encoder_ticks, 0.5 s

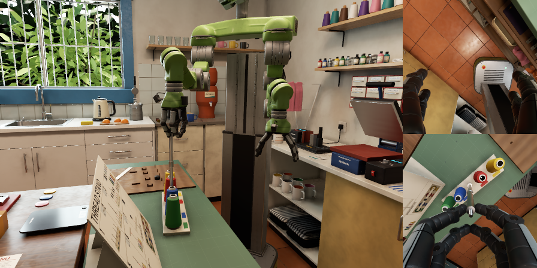R joints -18 36 45 26 129 136 -32, 627 -15 308, 0 0 -100, -100 1 0, 9, tips 18 -11 146, 18 14 147, -18 6 146, -18 -5 146. L joints 18 -40 65 89 64 -152 136, 358 288 207, 0 0 -100, 0 -100 0, 126, tips 18 74 147, 18 -74 147, -18 -74 147, -18 74 147. Torso joints 846. Base. Camera 1414 523 484, -86 -47 -18, -48 88 1
1839,2460,2561,2341,3517,3598,1685,9,18,-11,146,18,14,147,-18,6,146,-18,-5,146,2254,1598,2785,3065,2773,315,3591,126,18,74,147,18,-74,147,-18,-74,147,-18,74,147,846,0,0,2048

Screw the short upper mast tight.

1854,2528,2399,2463,3476,3652,2336,0,18,-2,143,18,2,142,-18,-4,141,-18,5,141,2254,1597,2785,3065,2773,315,3591,126,18,74,147,18,-74,147,-18,-74,147,-18,74,147,846,0,0,2048
